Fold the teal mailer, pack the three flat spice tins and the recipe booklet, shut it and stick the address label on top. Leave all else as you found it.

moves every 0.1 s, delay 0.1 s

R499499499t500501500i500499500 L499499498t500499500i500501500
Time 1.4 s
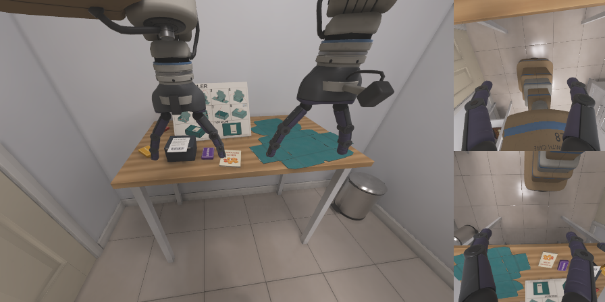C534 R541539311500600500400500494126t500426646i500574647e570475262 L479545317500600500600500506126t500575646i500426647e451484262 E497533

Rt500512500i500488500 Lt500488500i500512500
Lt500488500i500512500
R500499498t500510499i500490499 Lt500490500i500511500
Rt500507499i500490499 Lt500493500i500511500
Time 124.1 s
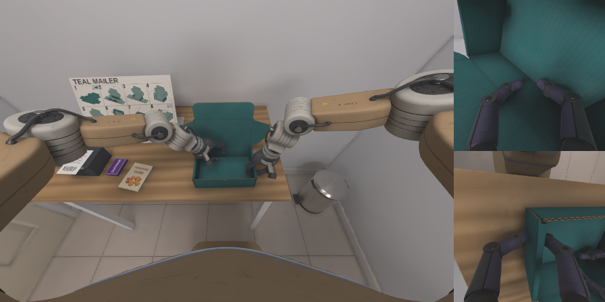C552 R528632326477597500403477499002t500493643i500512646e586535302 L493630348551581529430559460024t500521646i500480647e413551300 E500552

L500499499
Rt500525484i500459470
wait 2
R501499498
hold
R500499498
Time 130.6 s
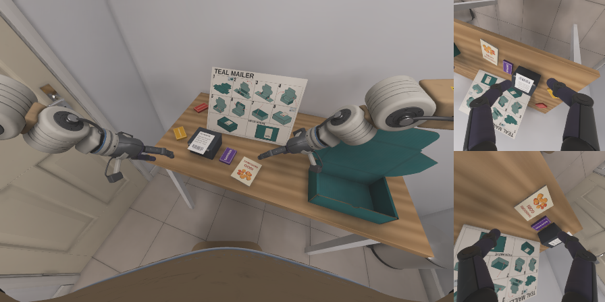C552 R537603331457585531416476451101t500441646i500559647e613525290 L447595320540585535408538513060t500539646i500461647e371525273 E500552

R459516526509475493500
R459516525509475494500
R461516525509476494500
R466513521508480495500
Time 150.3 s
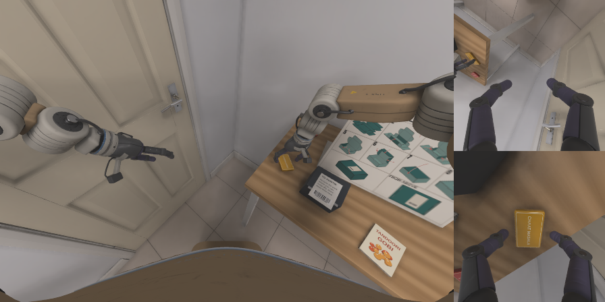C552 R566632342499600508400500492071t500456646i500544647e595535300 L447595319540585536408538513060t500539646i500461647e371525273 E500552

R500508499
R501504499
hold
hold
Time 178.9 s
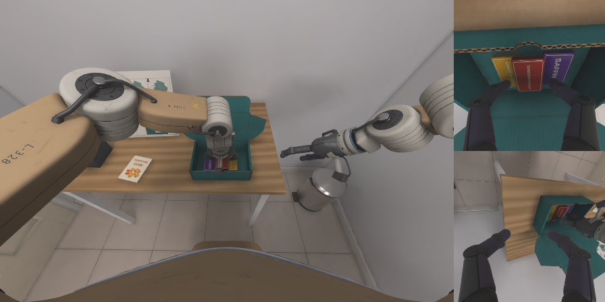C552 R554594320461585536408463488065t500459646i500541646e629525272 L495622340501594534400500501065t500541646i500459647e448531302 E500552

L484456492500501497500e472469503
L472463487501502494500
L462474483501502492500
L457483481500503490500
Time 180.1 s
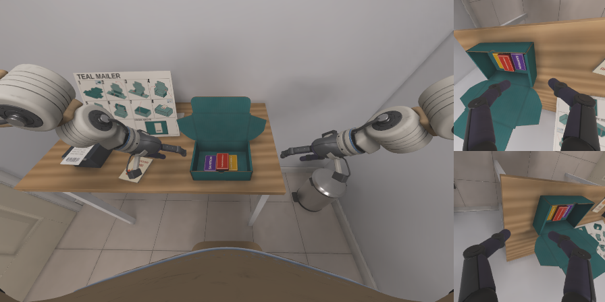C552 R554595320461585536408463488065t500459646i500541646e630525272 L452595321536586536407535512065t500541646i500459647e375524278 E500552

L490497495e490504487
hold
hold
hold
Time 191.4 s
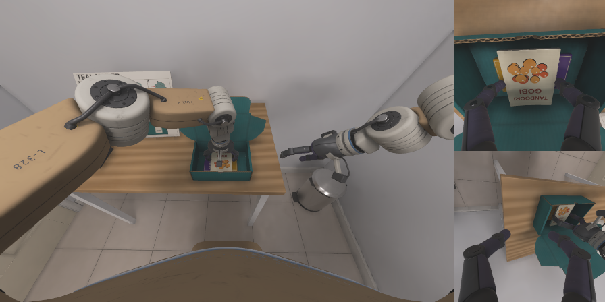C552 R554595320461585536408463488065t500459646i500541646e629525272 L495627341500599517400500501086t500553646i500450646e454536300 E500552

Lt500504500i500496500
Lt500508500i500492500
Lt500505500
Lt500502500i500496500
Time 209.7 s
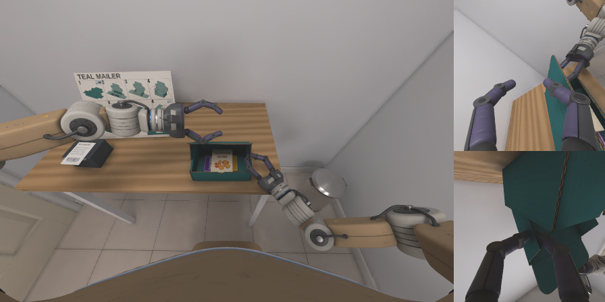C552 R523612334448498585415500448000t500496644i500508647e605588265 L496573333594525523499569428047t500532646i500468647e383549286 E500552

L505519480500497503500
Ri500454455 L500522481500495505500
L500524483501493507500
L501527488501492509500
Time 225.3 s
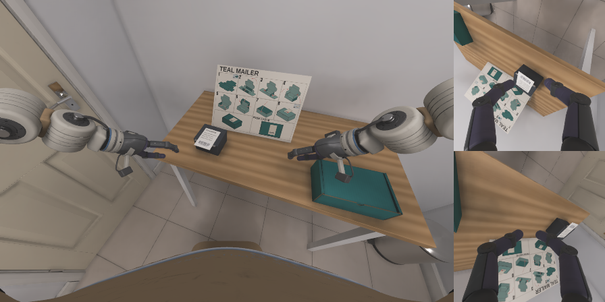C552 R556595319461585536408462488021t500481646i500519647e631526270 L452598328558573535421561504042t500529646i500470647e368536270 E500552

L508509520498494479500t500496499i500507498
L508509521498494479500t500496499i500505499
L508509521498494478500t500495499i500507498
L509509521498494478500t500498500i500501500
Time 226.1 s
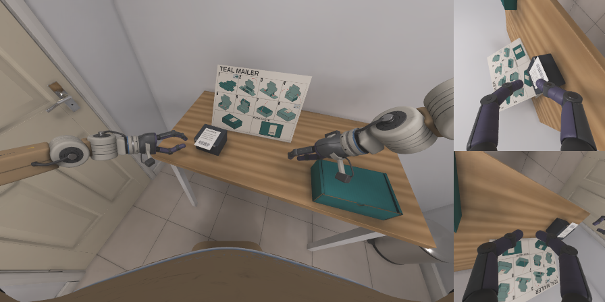C552 R556595319461585536408462488021t500481646i500519647e631526270 L460605346584533542469594488023t500521646i500480646e373556272 E500552

L503503506500497492500t500501500
hold
hold
hold
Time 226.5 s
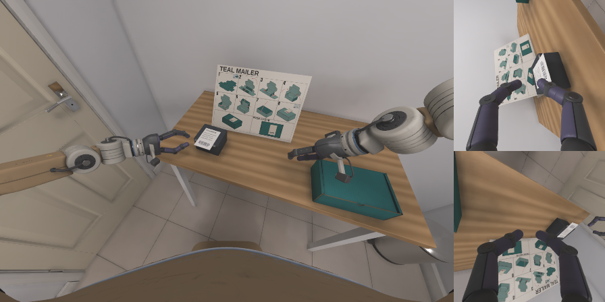C552 R556595319461585536408462488021t500481646i500519647e631526270 L460606348585527544476596487026t500522646i500479646e375559272 E500552

hold
hold
L500498499
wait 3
L500507500501500497500
L501516500503500494500e511516504
L503527501505500491500
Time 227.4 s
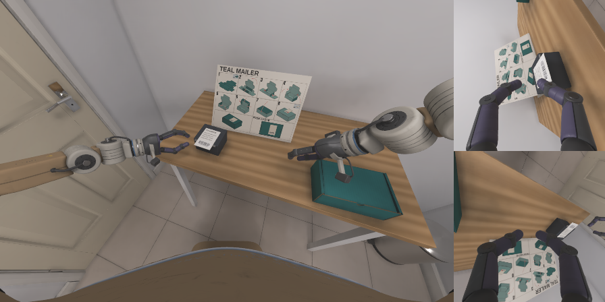C552 R556595319461585536408462488021t500481646i500519647e631526270 L460608348586524544479597488026t500522646i500479646e377562273 E500552

L504532502506500489500
L509527503505499491500
L514516505503499495500
L517505507501499498500
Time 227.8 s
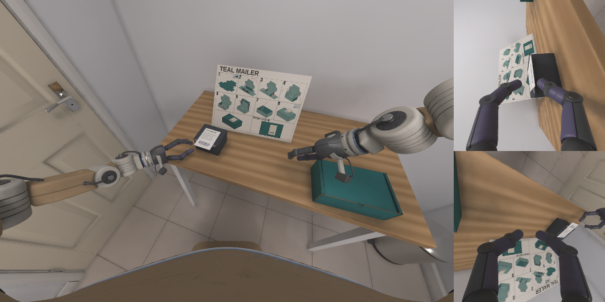C552 R556595319461585536408462488021t500481646i500519647e632526270 L464620350589510545491600495026t500522646i500479646e388575274 E500552

L516501507
L514500506
L511499505
L506499502
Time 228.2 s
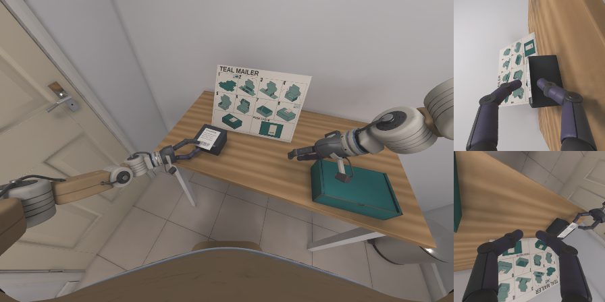C552 R556595319461585536408462488021t500481646i500519647e631526270 L470621353588509546492600496026t500522646i500479646e392577277 E500552

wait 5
L499498499
hold
hold
hold
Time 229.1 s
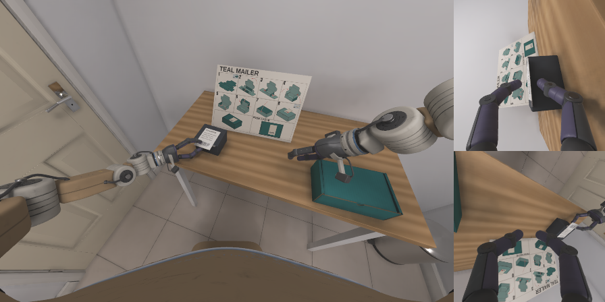C552 R556595319461585536408462488021t500481646i500519647e631526270 L471621353588509546492600496026t500522646i500479646e393577277 E500552

Lt500495500i500505500
hold
Lt500495500i500505500
Lt500495500i500505500
Lt500495500i500505500
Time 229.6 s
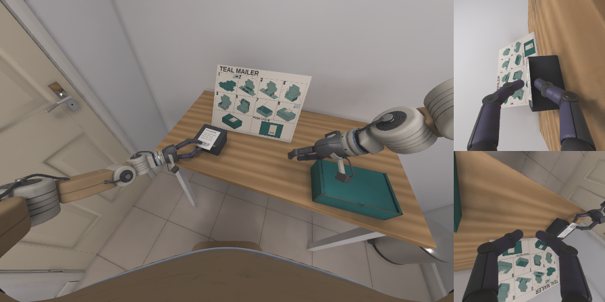C552 R556595319461585536408462488021t500481646i500519647e631526270 L471621353588509546492600496014t500515646i500485647e393577277 E500552

Lt500495500i500505500
Lt500495500i500505500
Lt500495500i500505500
Lt500495500i500505500
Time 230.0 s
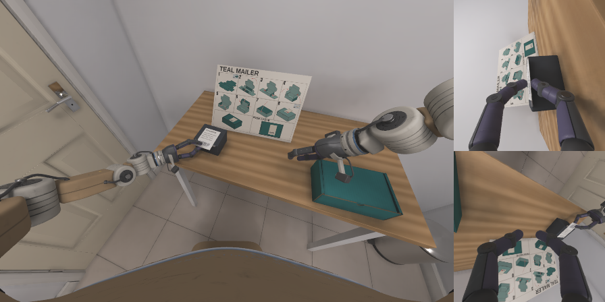C552 R556595319461585536408462488021t500481646i500519647e631526270 L471621353588509546492600496001t500509646i500491647e393577277 E500552

Lt500496500i500505500
Lt500497499i500505498
Lt500493496i500511494
Lt500490494i500516491
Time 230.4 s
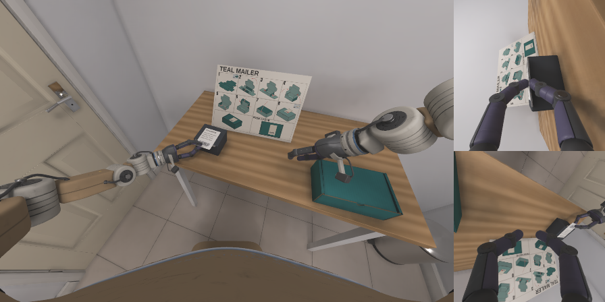C552 R556595319461585536408462488021t500481646i500519647e631526270 L471621353588509546492600496000t500506646i500493646e393577277 E500552

Li500515492
Lt500490495i500515493
L499495498
L498489497
L498481496
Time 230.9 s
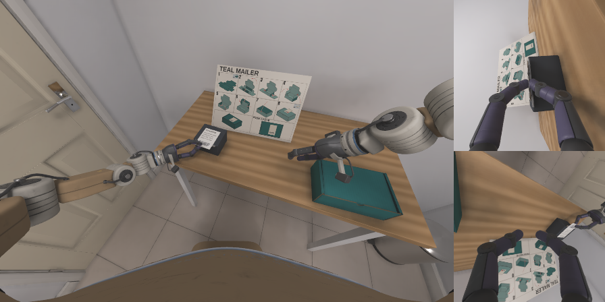C552 R556595319461585536408462488021t500481646i500519647e631526270 L471619353588509546492600496000t500506645i500494646e391576276 E500552

L497474494
L499468492
L503465489
L512468484500498500500e486486497
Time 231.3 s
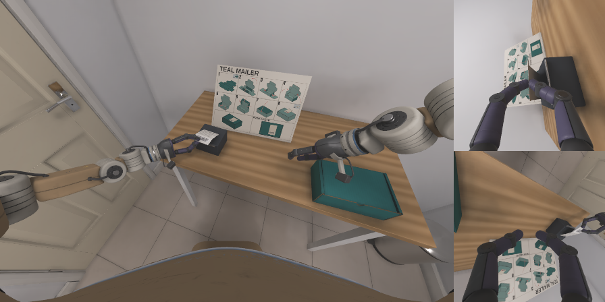C552 R556595319461585536408462488021t500481646i500519647e631526270 L471607350588509546492600495000t500506645i500494646e383570275 E500552

L524474478501496500500e492492497
L532479473501496499500
L536482471500495499500
L533484473500495500500
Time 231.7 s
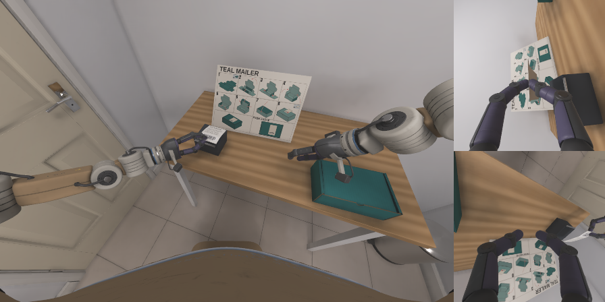C552 R556595319461585536408462488021t500481646i500519647e631526270 L483598341585509552493600495000t500506645i500494646e381569273 E500552

L528487476500496500500
L518491484
L507496493
hold
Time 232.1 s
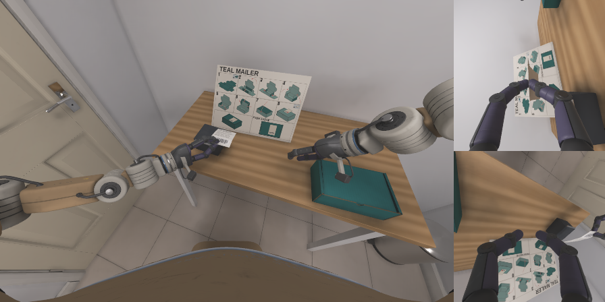C552 R556595320461585536408462488021t500481646i500519647e631526271 L491595334583509555493600495000t500506645i500494646e384572273 E500552

hold
hold
B499497500
B497491500
L501498498 B496484500
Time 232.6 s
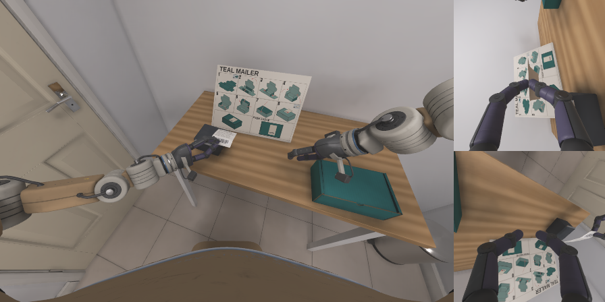C552 R556595319461585536408463488021t500481646i500519647e633526270 L491595334583509555493600495000t500506645i500494646e385572273 E500552

B494477500
B492471501
B490465501
B489460500
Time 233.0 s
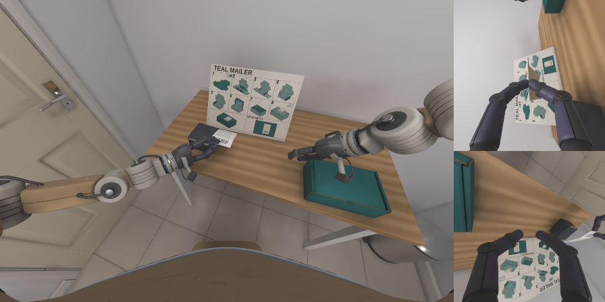C552 R557595319461585536408462488021t500481646i500519647e634526269 L491595334583509555493600495000t500506645i500494646e386572273 E500552

B487456500
B486451500
L500499499 B485446500
B484442500
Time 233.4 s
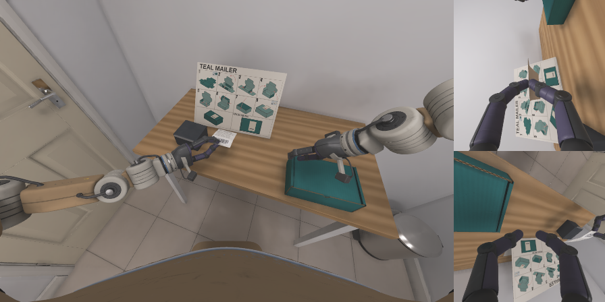C552 R556595319461585536408463488021t500481646i500519647e635526269 L491595334583509555493600495000t500506645i500494646e387572272 E500552

B483440501
B483439501
B482438500
B482437500
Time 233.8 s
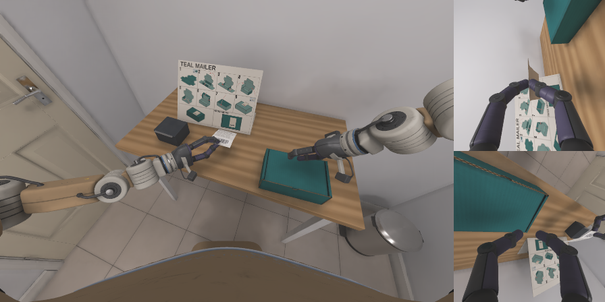C552 R556595319461585536408462488021t500481646i500519647e635526269 L491595334583509555493600495000t500506645i500494646e387572272 E500552

B482437500
B483438500
B483439500
B484444501
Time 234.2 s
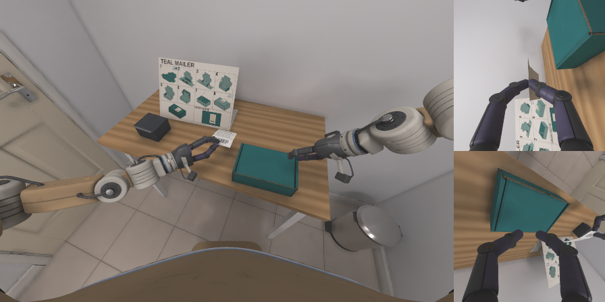C552 R556595320461585536408462488021t500481646i500519647e634526270 L491595334583509555493600495000t500506645i500494646e387572273 E500552

B485447501
B486451500
B487454500
B488459500
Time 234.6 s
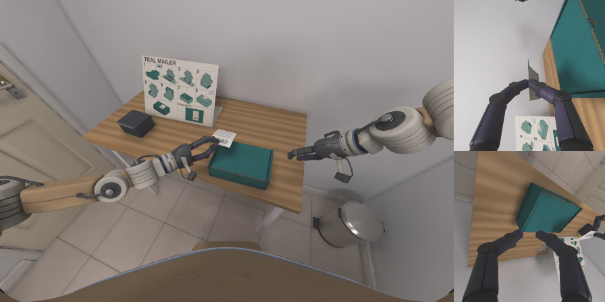C552 R556595320461585536408462488021t500481646i500519647e633526270 L491595334583509555493600495000t500506645i500494646e386572273 E500552

B490464500
B492470500
B494476500
B495484500
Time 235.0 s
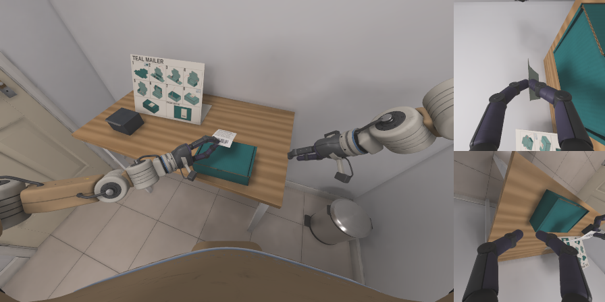C552 R556595320460585536408462488021t500481646i500519647e631526271 L491595334583509555493600495000t500506645i500494646e384572273 E500552

B497490500
hold
hold
hold
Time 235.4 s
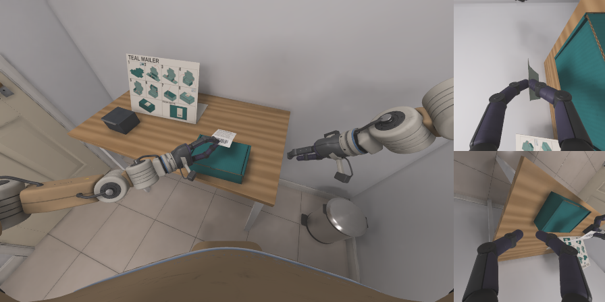C552 R556595320461585536408462488021t500481646i500519647e631526271 L491595334583509555493600495000t500506645i500494646e383572273 E500552

hold
hold
Ri500498500 L500507498
R498499500t500508497i500487495 L500516497
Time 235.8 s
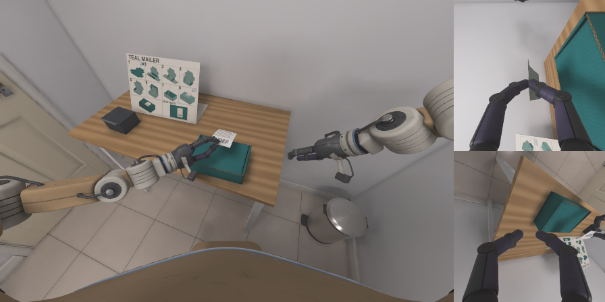C552 R556595319461585536408462488021t500481646i500519647e631526270 L491595334583509555493600495000t500506645i500494646e384573273 E500552

R491500504502496500500t500504500i500496500 L501520496
R482502509504491500500t500508497i500487495 L501519497499500501500
R471505515506485500500t500499502i500503502 L501517498489500503500
R463507520508481500500 L501516500479500506500
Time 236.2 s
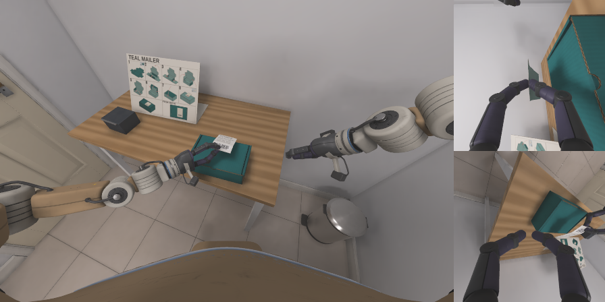C552 R551596323457583535410463479003t500488644i500508644e627527276 L492604333583511554492599493000t500506645i500494646e386575273 E500552

R460507522509480500500 L499513501476500507500
R459507522509479500500i500503501 L499511499476500507500
R458507522509478500500e471507527 L500510498477500507500
R458508523509479501500e468507526 L500509499479500507500e507479521
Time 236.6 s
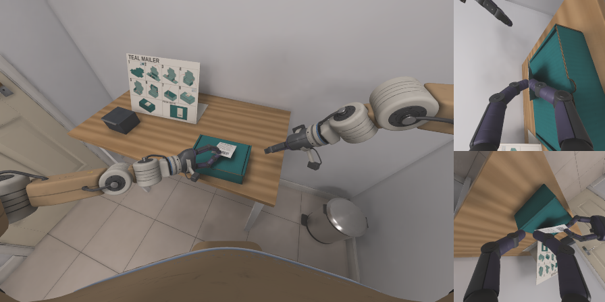C552 R534600332448580530421468449012t500485646i500514646e617531287 L492610333581536547483590460000t500506645i500494646e386568278 E500552

R459508523510479501500 L500507500480500507500
R460507522510479500500 L499506499481500506500
R459508522509479500500 L500505499483500505500
R461509522509480500500 L500504499485500504500
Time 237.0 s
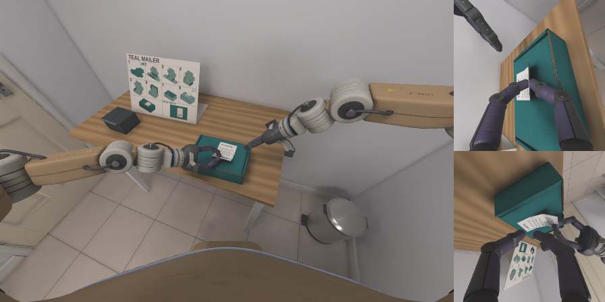C552 R516604342439576523441476423012t500485646i500514647e601534297 L492615333577555534476573436000t500506645i500494646e389562285 E500552

R470514516507485501500 L500503499487501504500
R480519510505490501500 L500502498489501504500
R492521504 L501500498493500503500
R498519500501499500500 L501499499
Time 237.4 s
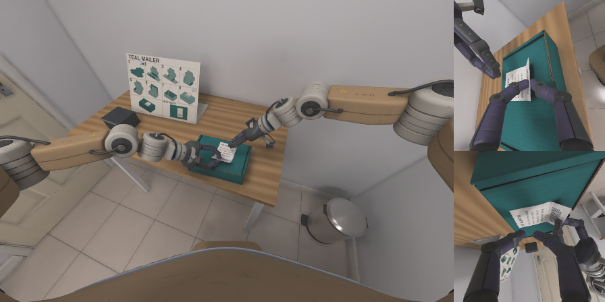C552 R505611348435574516458482411012t500485646i500514647e590540301 L492616332574563523472560425000t500506645i500494646e393558289 E500552

R501514498
R501509498
R501506499
R501504498
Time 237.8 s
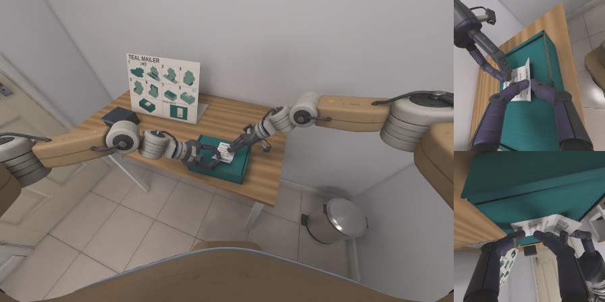C552 R505617348435574516458482411012t500486646i500514647e589543301 L492616333573564523472559424000t500506645i500494646e393558289 E500552

R502505497
R502506496t500498500
hold
Rt500496501
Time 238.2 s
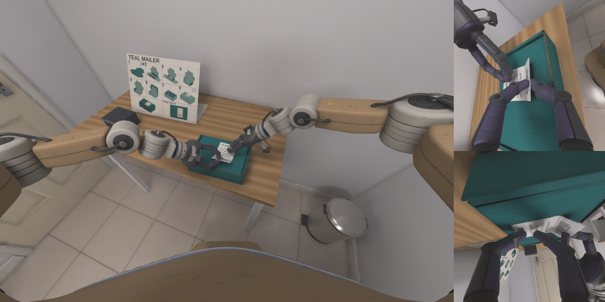C552 R505617349434573517458483411010t500487645i500514647e590543301 L492616333573564523472559424000t500506645i500494646e393558289 E500552

R502505496
Rt500496502
L501499499t500492497i500511495
R502506496t500495502 L501499499497500501500t500497499i500504499
R503507496t500495503 L502499500493500502500t500501500i500499500
L502498501490500503500t500503500i500497500
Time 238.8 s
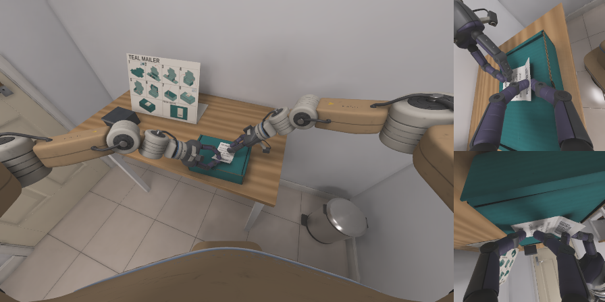C552 R505617349434573517458483411011t500487645i500514647e590543301 L492617333573565521472556422000t500506646i500493646e395557291 E500552

Rt500494503 L502498501489500503500t500505500i500495500
L502497502488500504500t500518500i500482500
Rt500493503 L502497502488500504500t500525499i500481500
Rt500492503 L502496502489500504500t500524498i500486500
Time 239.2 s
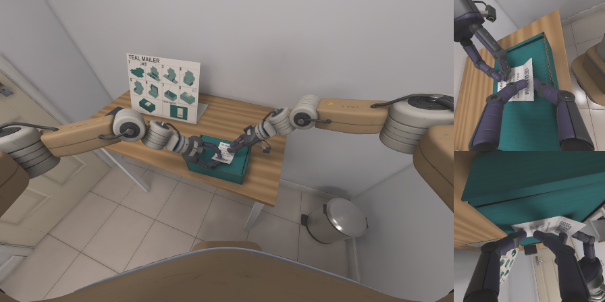C552 R505617349434573517458483411009t500489645i500514647e590543301 L492616334570571510469541414019t500518646i500482646e401554295 E500552

Rt500489504 L502497502489501503500t500517498
R502505498t500486505 L501498502489501503500t500512499
Rt500484506 L500497501490500503500t500508500
Rt500483506 L500497500492500503500t500505501
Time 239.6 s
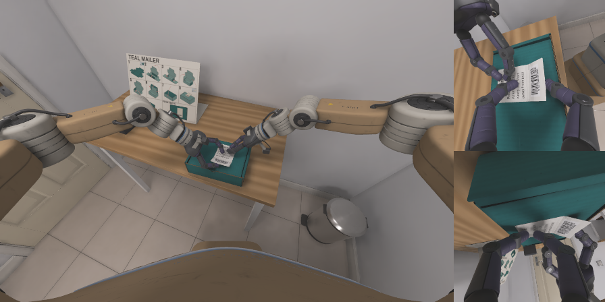C552 R505617348434573516458483411006t500491644i500514647e589543301 L493616335567575498468526409045t500534644i500473646e408550299 E500552

Rt500482506 L500498499493500503500t500501502
Rt500481506 L500499500494500502500t500492502
Rt500481505 L500499498495500502500t500491501
Rt500480505 L499498495
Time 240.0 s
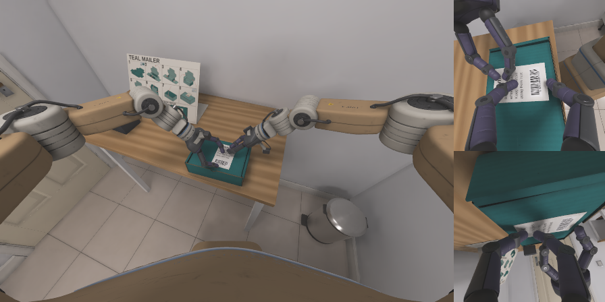C552 R505617348434573516459483411008t500490644i500514647e589543301 L493616335564576490467516407044t500533646i500473646e413548302 E500552

Rt500479506 L498497494t500497500
Rt500479506 L497497493
Rt500478506 L498497493
L499498495
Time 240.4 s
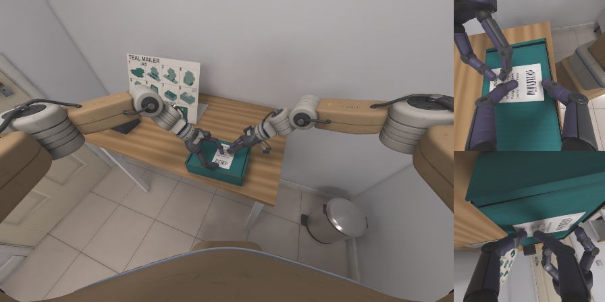C552 R505617348434573516459483411009t500488645i500514647e589543301 L492615333563577489467514407039t500529646i500473646e411548301 E500552

hold
Rt500478505
hold
Rt500477506
hold
L501499499
L502499499
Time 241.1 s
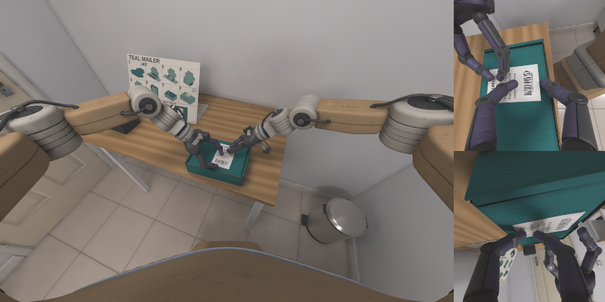C552 R505617348434573516459483411011t500487645i500514647e589543302 L492615333563577489467514407039t500529646i500473646e411548301 E500552

hold
hold
hold
R503504499 L492493501t500512500i500488500
R502500497 L483486502t500520500i500480500
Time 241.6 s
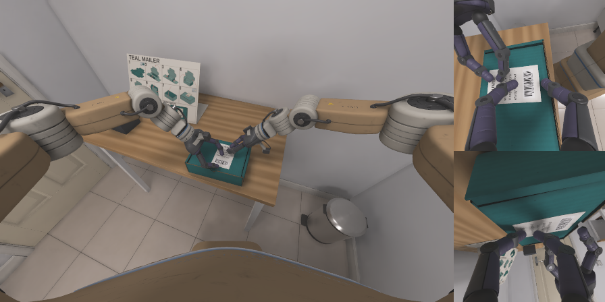C552 R505617348434573516459483411011t500486645i500514647e590543302 L492615332563577489467514407040t500529646i500472647e410548301 E500552

R502492498 L473478502504503501500e480481498
R500485498t500484503 L465474500508507503500
R487488488t500494501e495492502 L465477494515514506500
R477497478t500512497e491498502 L470483488521519508500
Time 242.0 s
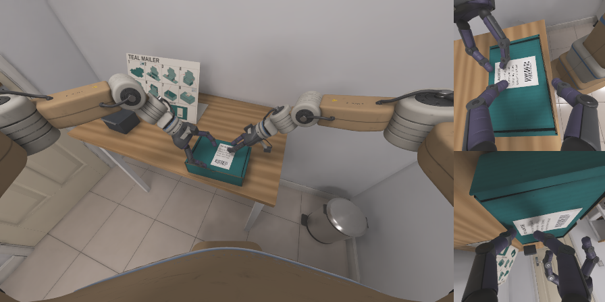C552 R504613347435574516458482411031t500466650i500514647e590540301 L479606333560579492460521411078t500548646i500454647e399539297 E500552

R484510484t500517496 L473487485523521509500
R495518495t500514496 L473489485524522509500
R502513501t500507498 L476490487523521509500
R503504500t500502500 L476490487524521509500
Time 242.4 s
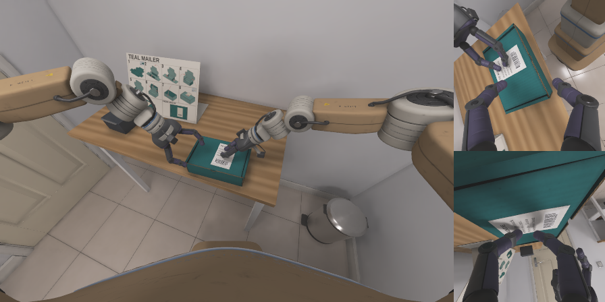C552 R499617343435574517458483411013t500485645i500514647e588543301 L467601328549587504432541439079t500548646i500453646e389532292 E500552

R502493499 L475490486523521509500
R502483497 L475491486523521509500
R497484486 L475491486523521509500
R493497475 L475490485524521509500
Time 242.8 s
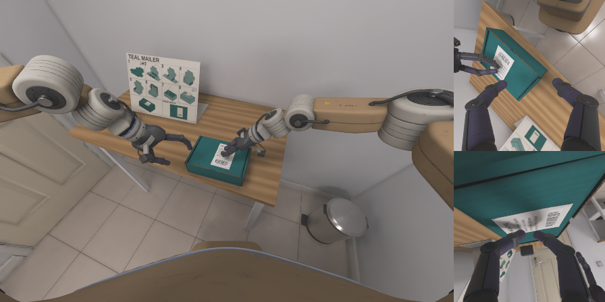C552 R499613342435574516458483411013t500485646i500514647e589540301 L456597323542588521414546479079t500548646i500453646e378529282 E500552

R495511481 L479491487520518508500
R500518495 L484493491515514506500
R503513502 L492496495508508503500
R503503501
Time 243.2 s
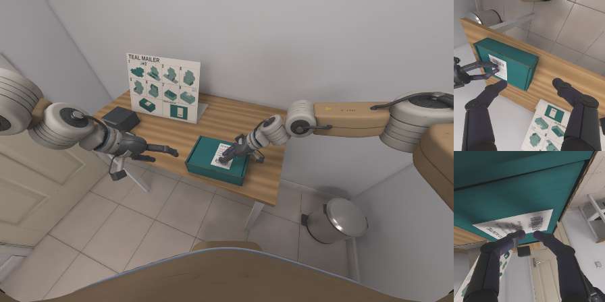C552 R497617337435574517458483411010t500487645i500514647e589544301 L448594320540585535408538512079t500548646i500453646e371529274 E500552

R502492500t500496502
R501482498
R496484486e500490501
R493497475e500497500
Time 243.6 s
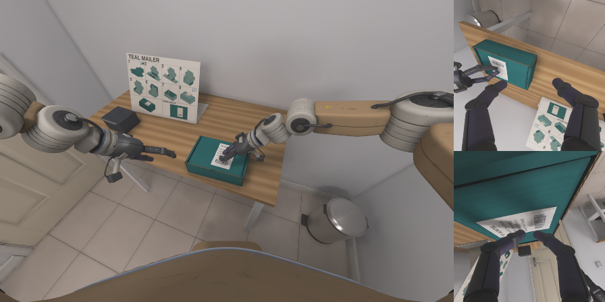C552 R497613337435574516458482411013t500484646i500514647e590541301 L448594319540585535408538513079t500548646i500453646e371529273 E500552

R496511481t500501499
R502519494
R503512501
R502503500500500500500t500499501
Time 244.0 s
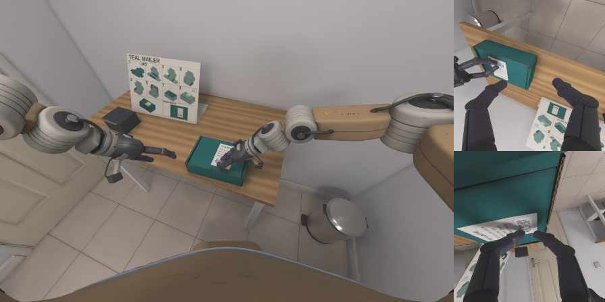C552 R496618332435574517458483411010t500487645i500514647e590544301 L448595319540585535408538513079t500548646i500453646e371530274 E500552

R502492499t500497502 L501499499
R501482498t500496502
R496484487
R494497475
